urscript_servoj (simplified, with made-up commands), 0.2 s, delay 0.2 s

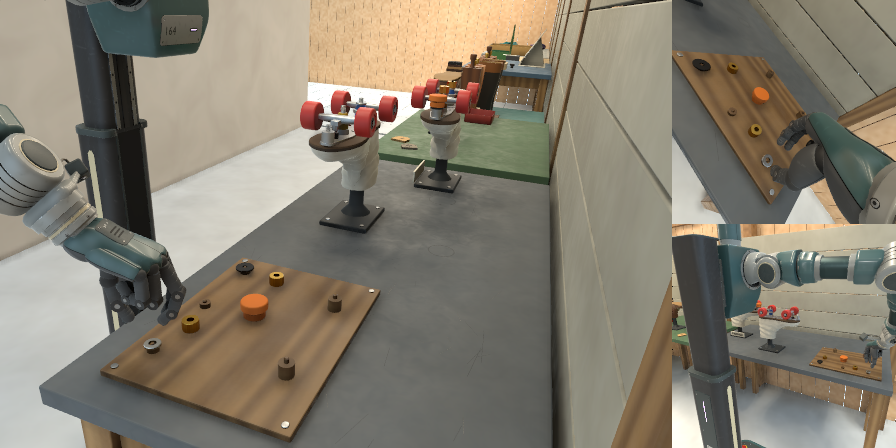R joints 10 93 -55 90 163 -19 -90, 398 -485 821, 7 2 -100, 91 42 7, 32, tips 15 24 124, 23 70 126, 6 70 126, -10 41 66, -22 39 59. Torso joints 733. Base. Camera 814 -921 1199, -32 86 -40, 93 36 5
servoj([0.1725, 1.6241, -0.9640, 1.5662, 2.8401, -0.3315, -1.5729])
rq_move(171)
set_thumb([0.015, 0.024, 0.124])
set_index([0.023, 0.070, 0.126])
set_middle([0.006, 0.070, 0.126])
set_ring([-0.010, 0.041, 0.066])
set_little([-0.022, 0.039, 0.059])
set_torso([0.733])
set_base([0.000, 0.000, 0.0000])

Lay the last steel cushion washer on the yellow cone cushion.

servoj([0.1686, 1.5336, -0.9714, 1.4894, 2.8276, -0.3299, -1.6132])
rq_move(172)
set_thumb([0.015, 0.023, 0.124])
set_middle([0.006, 0.070, 0.125])
set_ring([-0.010, 0.041, 0.065])
set_little([-0.021, 0.039, 0.059])
set_base([0.000, 0.000, 0.0001])
